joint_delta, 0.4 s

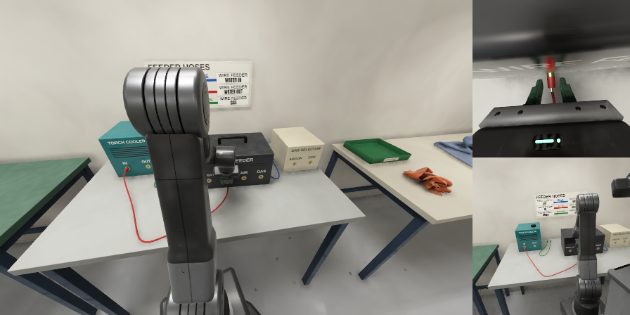R joints 21 23 104 4 29 -7, 473 -220 68, 38 -11 -92, -29 -96 0, 34. Torso joints 399. Base. Camera -87 -35 600, 77 -32 -55, -39 -92 0

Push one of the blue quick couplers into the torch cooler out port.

R512453493505555484500
